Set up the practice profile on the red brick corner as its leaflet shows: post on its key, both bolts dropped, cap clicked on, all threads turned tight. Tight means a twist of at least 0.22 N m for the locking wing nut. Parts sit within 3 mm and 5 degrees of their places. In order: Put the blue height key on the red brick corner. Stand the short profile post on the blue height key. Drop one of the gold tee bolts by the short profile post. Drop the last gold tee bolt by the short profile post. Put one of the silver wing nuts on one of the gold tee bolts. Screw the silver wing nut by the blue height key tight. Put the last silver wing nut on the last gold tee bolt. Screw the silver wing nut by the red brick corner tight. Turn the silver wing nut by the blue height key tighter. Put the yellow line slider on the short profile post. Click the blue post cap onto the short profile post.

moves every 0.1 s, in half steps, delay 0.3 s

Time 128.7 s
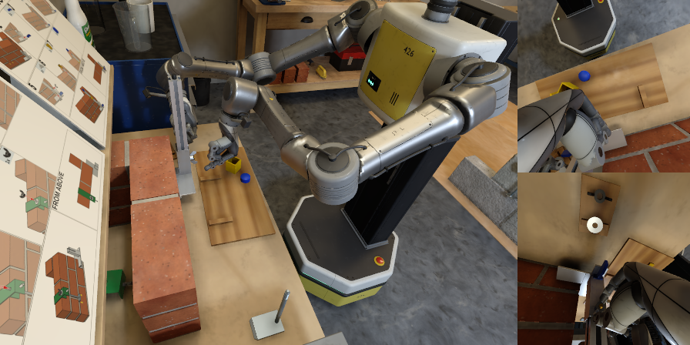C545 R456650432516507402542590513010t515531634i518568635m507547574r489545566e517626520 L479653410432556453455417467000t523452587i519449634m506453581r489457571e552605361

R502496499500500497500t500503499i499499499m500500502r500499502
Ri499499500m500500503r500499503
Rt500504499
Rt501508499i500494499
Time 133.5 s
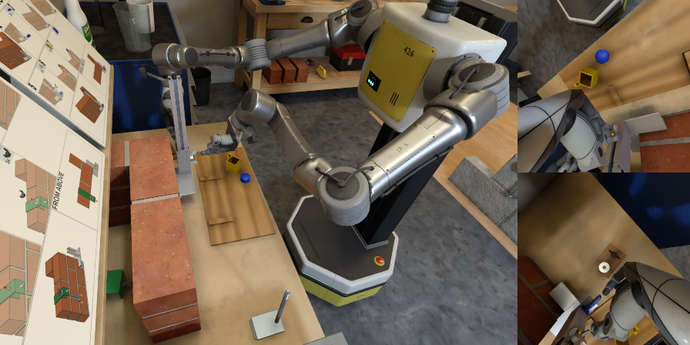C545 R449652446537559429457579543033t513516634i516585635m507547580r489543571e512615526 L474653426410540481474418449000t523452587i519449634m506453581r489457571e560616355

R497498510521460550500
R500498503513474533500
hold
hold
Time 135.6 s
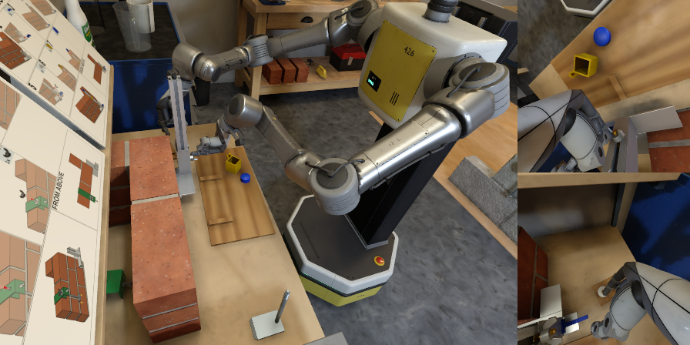C545 R447653450526584452416544532033t513516634i516585635m507547580r489543571e514615534 L466660431410539481475418449000t523452587i520458630m506453581r489457571e557618363

L535490506i497488503
L540490499i498492502
L528492496i500499500
L513496497i501506499
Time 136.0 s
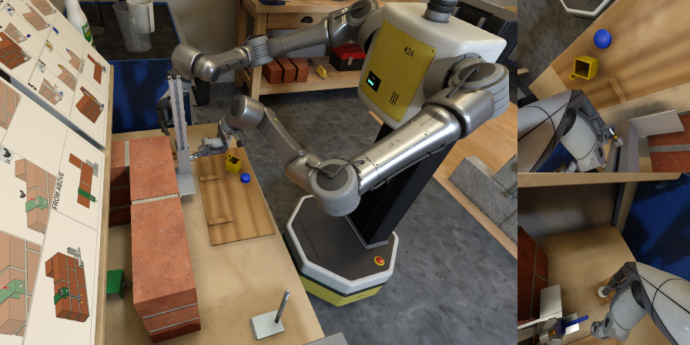C545 R447653449526584452416544532033t513516634i516585635m507547580r489543571e514615533 L468660432410540480475418449000t523452587i518446635m506453581r489457571e558619362

Li501507498
hold
hold
Lt499500508i499492502
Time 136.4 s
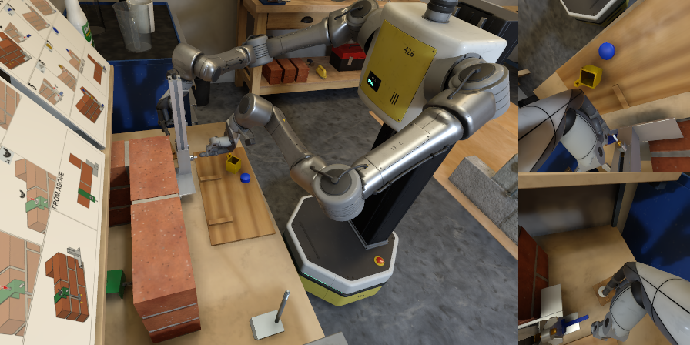C545 R447653450526584452416544532033t513516634i516585635m507547580r489543571e514615533 L473659432410540480475418449000t523452587i518445635m506453581r489457571e559619361

Lt496507530i497472505
Lt491531545i498458503
Lt488555535i498453497
Lt491548514i501468495
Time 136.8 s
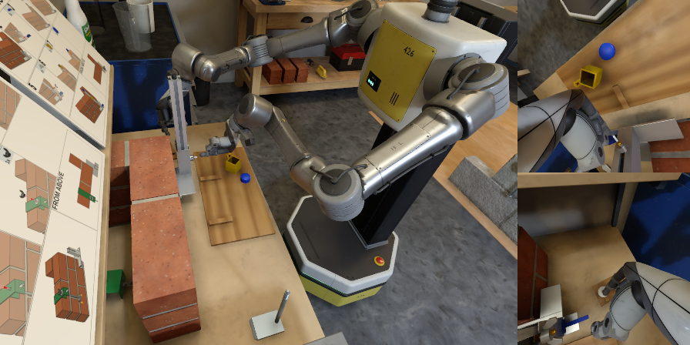C545 R447653450526584452416544532033t513516634i516585635m507547580r489543571e514615533 L473659432410540480475418449000t522452592i518442636m506453581r489457571e559619361

Lt496525500
Lt499509498
hold
L502498499t500497500i499500500
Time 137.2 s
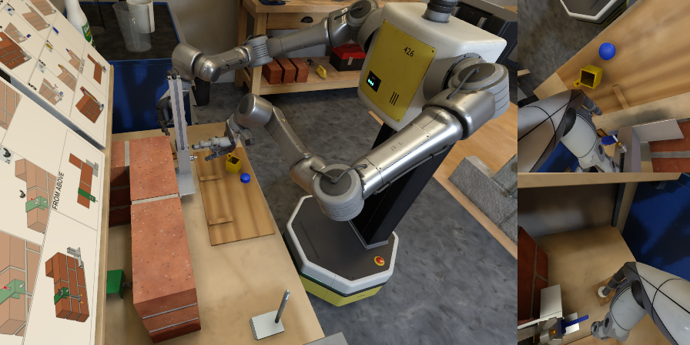C545 R447653450526584452416544532033t513516634i516585635m507547580r489543571e514615534 L473659432410540480475418449068t509507634i517391635m506453581r489457571e559619361

L503498498509496505500t501492501i499503500
L502498496519492508500t502490501i500507500
L503500495524488512500t502490500i500509500
L502498493524488512500t502490500i500509500
L503500495524490512500t502490500i500509500
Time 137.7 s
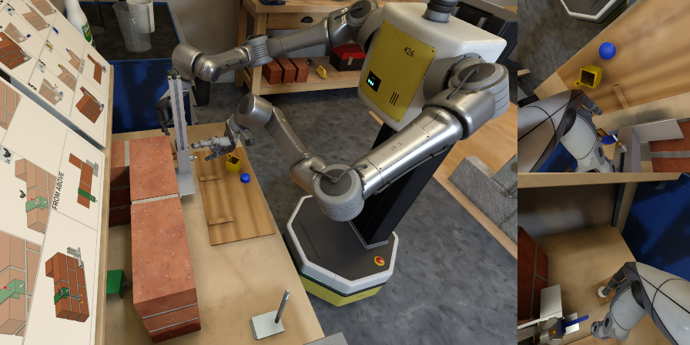C545 R447653450526584452416544532033t513516634i516585635m507547580r489543571e514615534 L473659432410539480477420445063t510503634i516394636m506453581r489457571e561622360

L503500495525490513500t502490500i500510500
L505500496525488513500t502489500i500510500
L503500495525488513500t502490500i500510500
L503500495524490512500t501491500i500511500
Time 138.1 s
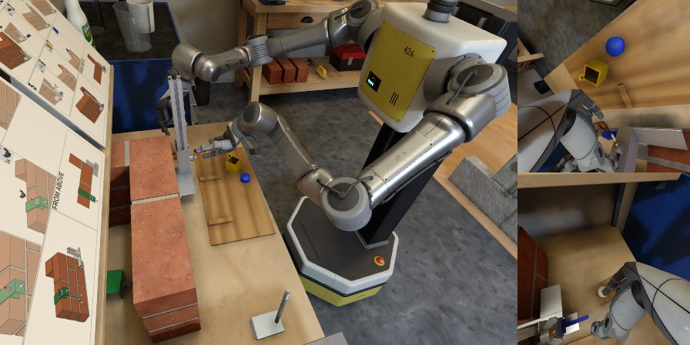C545 R447653450526584452416544532033t513516634i516585635m507547580r489543571e514615534 L473659431409536479488429430044t512490634i516407636m506453581r489457571e568630358

L503500495524490512500t501493500i500511499e543548510
L503498498525490513500t501493500i500511499
L503500498525488513500t501492500i500505500
L503500498525488513500t501498500i500504500
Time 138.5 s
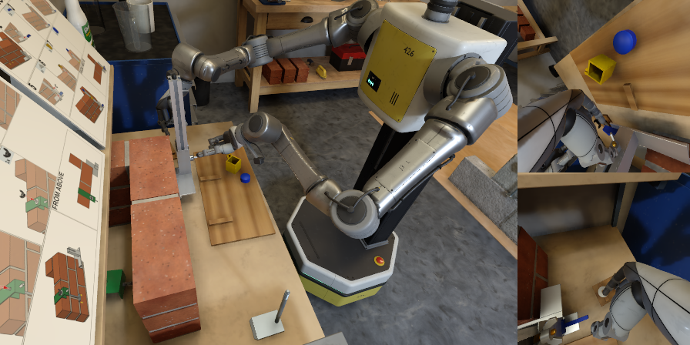C545 R447653450526584452416544532033t513516634i516585635m507547580r489543571e514615533 L473659430408532478500442418025t514478634i516420636m506453580r489457571e576638359

L503500495524488512500t501497500i500504500
L503500495523490513500i500503499
L503500498523490513500t501488497i501511497m500500498r500500498
L503500498525488513500t500499500i499501500m501500500r500499500
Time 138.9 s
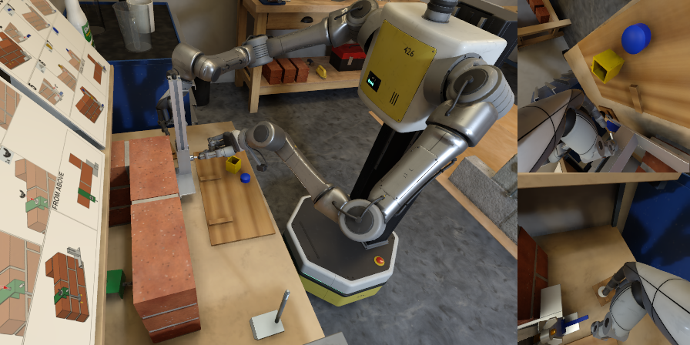C545 R447653450526584452416544532033t513516634i516585635m507547580r489543571e514615533 L473659429407529476511458410015t515471634i517428635m506453580r489457571e585648363

L503498498525488513500t500498499i500501500r500499500
L502500496525488513500t500490498i501508498m500500498r500500498
L502500496521490511500t500501500i500499500m499500500r500501500
L500500497513494507500t500496499i501504499m500500499r500500499
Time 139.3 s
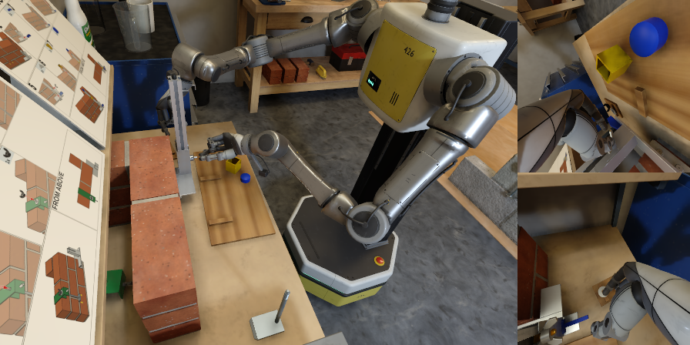C545 R447653450526584452416544532033t513516634i516585635m507547580r489543571e514615533 L473659428407525473521476405006t516466633i517433634m507453580r489456571e593656370

L495500497505496503500t499508502i499493502m500500502r500500502
L491498495
L488498494
L486498495
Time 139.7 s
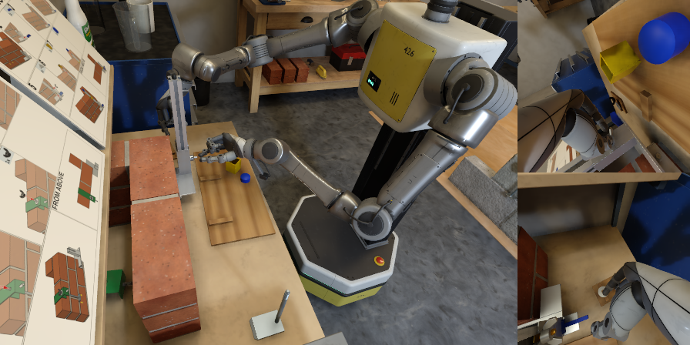C545 R447653450526584452416544532033t513516634i516585635m507547580r489543571e514615533 L473659428407523471528489404001t517462632i518437633m507453579r489456570e598661377

L486498495
L488498494
L489498496i499499500
L495498497
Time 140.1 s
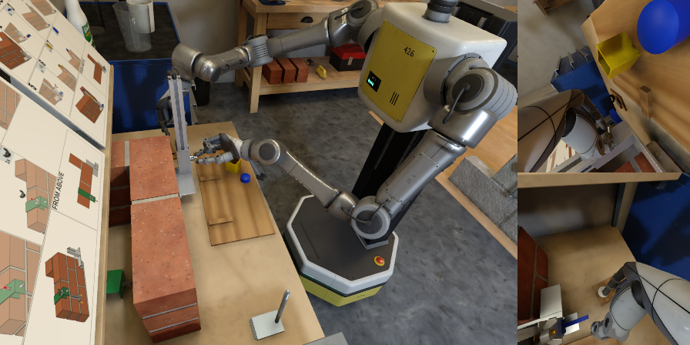C545 R447653450526584452416544532033t513516634i516585635m507547580r489543571e514615533 L470659427407523470528489405010t515468634i517431635m507453581r489457571e596660377

hold
hold
hold
L503498500471508495500
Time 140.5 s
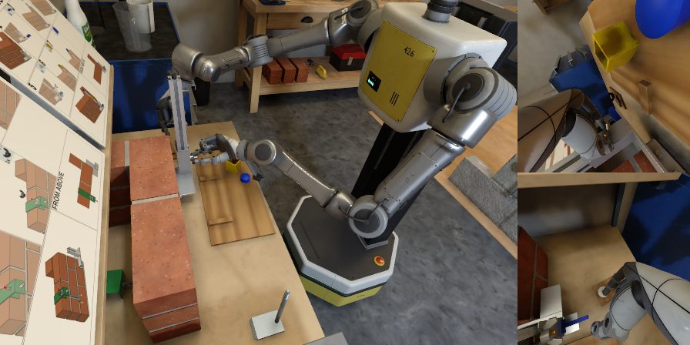C545 R447653450526584452416544532033t513516634i516585635m507547580r489543571e514615533 L468659426407523470528489405010t515468634i516431635m507453581r489457571e595659377

L502498499441514490500
L499498496425516488500
L500500497423514486500i500501500e417422456
L500500497422514485500
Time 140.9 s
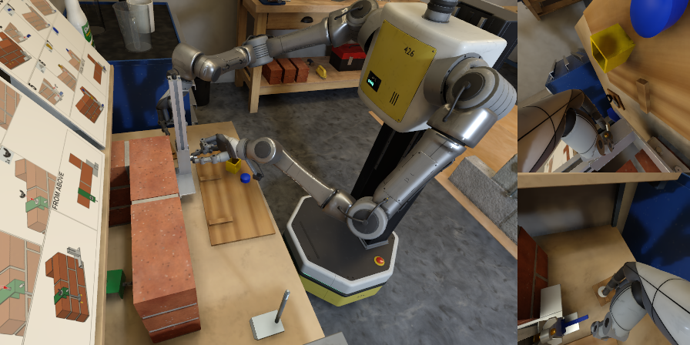C545 R447653450526584452416544532033t513516634i516585635m507547580r489543571e514615533 L468659426407520470523470407011t515468634i516430635m507453581r489457571e589654370

L502500499422512482500
L500498497423510479500
L500498497423510476500
L500498497423510476500i500502500
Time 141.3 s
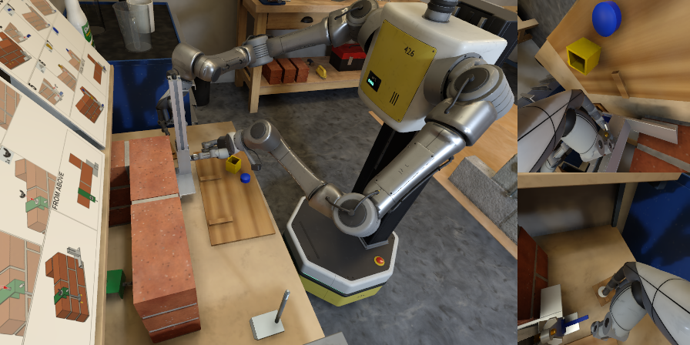C545 R447653450526584452416544532033t513516634i516585635m507547580r489543571e514615533 L468659426405513470510425435011t515469634i516429636m507453581r489456571e574639363

L500498497423510476500i501503500
L500498497422508475500e442446558
L500498497425508475500t500499500i501503499
L500498497438506480500
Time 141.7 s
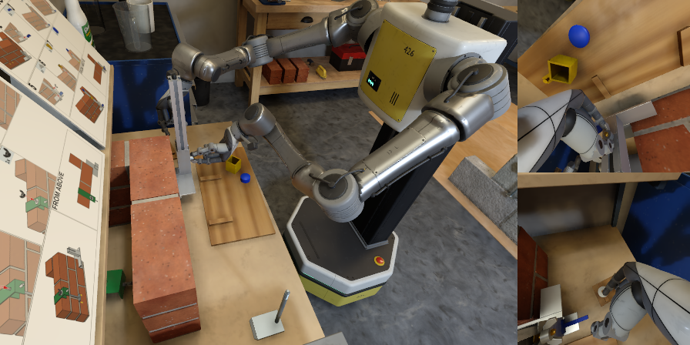C545 R447653450526584452416544532033t513516634i516585635m507547580r489543571e514615533 L468659426405512471493402482011t515469634i516429636m507453581r489456572e559625368

L500498497452504484500i501504499
L500498497463504488500t500498500
L500498497470504491500
L500498497482502494500
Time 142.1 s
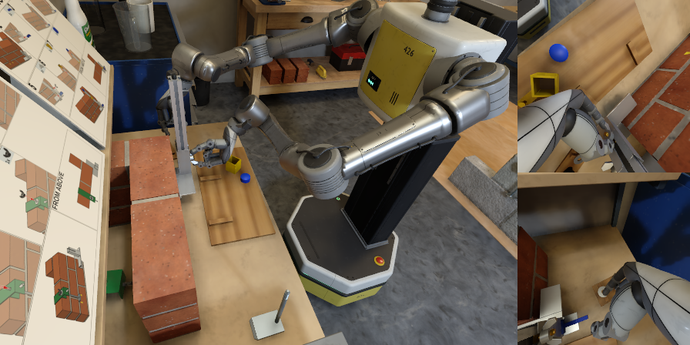C545 R447653450526584452416544532033t513516634i516585635m507547580r489543571e514615533 L468659426405513470479405525011t515469634i516430636m507453580r489456572e551617378

hold
L500500497496500498500i501505499
Lt500498500
Li501506499
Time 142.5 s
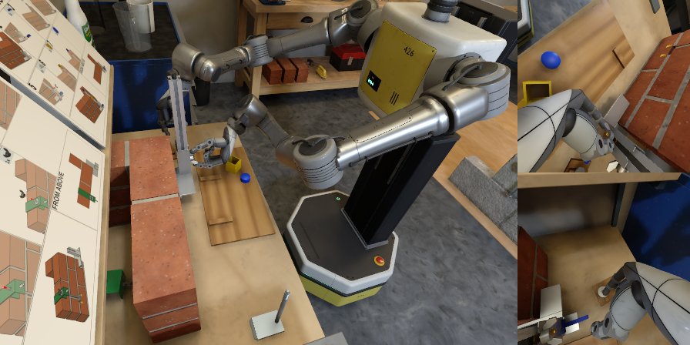C545 R447653450526584452416544532033t513516634i516585635m507547580r489543571e514615533 L468659426405514470475410537012t515469634i516429636m507453580r489456572e550615381

L500498497490500497500
L500498497485502497500t500497500
L500498497486502495500
Li502508498
hold
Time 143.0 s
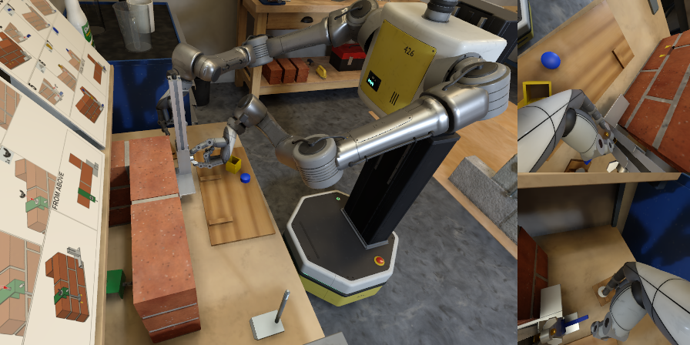C545 R447653450526584452416544532033t513516634i516585635m507547580r489543571e514615533 L468659426406513470475412540012t515469635i516429636m507453580r489456572e549615382

Lt500498499i502510497
hold
L500500497490500497500i502510497
L500500497486502495500i502510497
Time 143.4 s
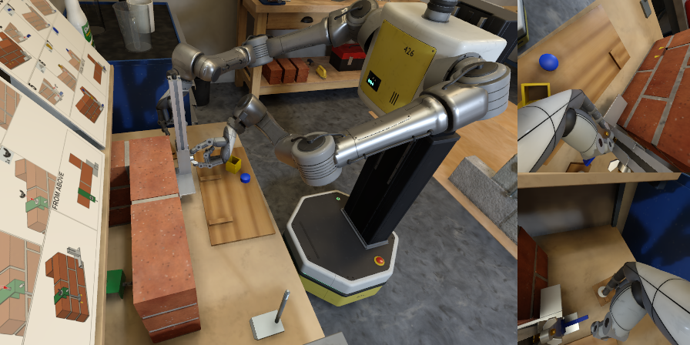C545 R447653450526584452416544532033t513516634i516585635m507547580r489543571e514615533 L468659426406514470474413542011t515468635i516428636m507453581r489456572e549615383

Li502511497
Li501507498
Lt500495499m500500498r500500499
Lt501490498i502511498m500500496r500500497
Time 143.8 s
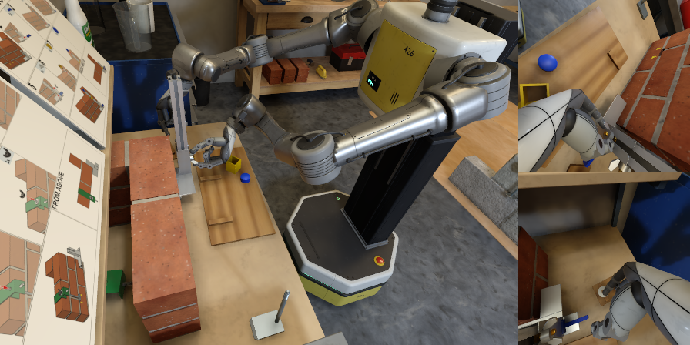C545 R447653450526584452416544532033t513516634i516585635m507547580r489543571e514615533 L468659426406514470473415545011t516468634i516427635m507453581r489456572e548614384

L502502496493500498500t501488497i502514497
L502502496488502497500t501488497m500500497r500500497
L502502496483502495500t501490497i502513497m500500497r500500497
Lt501492498i502512497m500500497r500500497
Lt500494498i502511497m500500497r500500497
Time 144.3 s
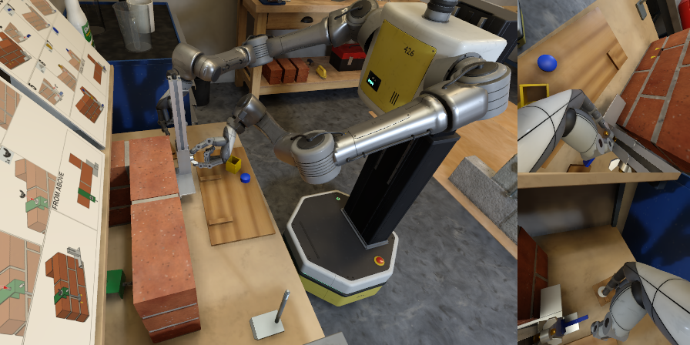C545 R447653450526584452416544532033t513516634i516585635m507547580r489543571e514615533 L468659427405513470473416547010t516467634i516427636m507453577r489456568e548614384

Lt500495499i502510498m500500497r500499497
Lt500495499m500500497
R500492497497496500500t500502500i500498500 L503502495496502498500t500494499i502511498
R494456489486480498500t500501500 L508504497517502505500t499499499i501506498m500500501r500500501
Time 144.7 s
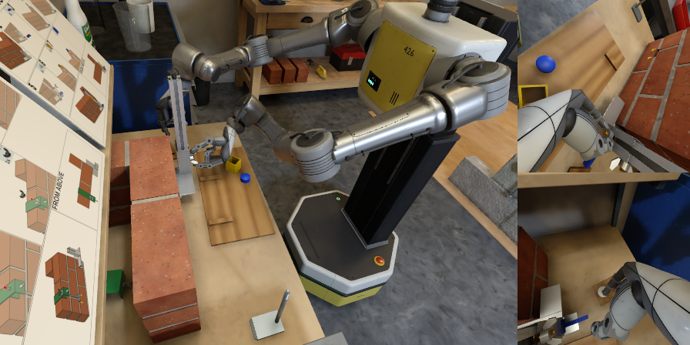C545 R447653450526584452416544532033t513516634i516585635m507547580r489543571e514615533 L468659427406513470473417548011t516467634i515426636m507453572r489456564e548614385

R487416480473460498500t501508499i501492499m500500499r500500499 L516504498536502510500t498509500i501496499m500499504r500501505
R482390474466448499500t500501500i500499500m499500500r500500501 L540500502536500507500t497516500i500488500m500500504r500501506
R482384474465446497500t500501500i500498500r500500501 L563494506526496500500t497515500i500486501r500501506
R483384475465446497500i500502500m500500501 L567484488526482485500t499509500i500492500m499500506
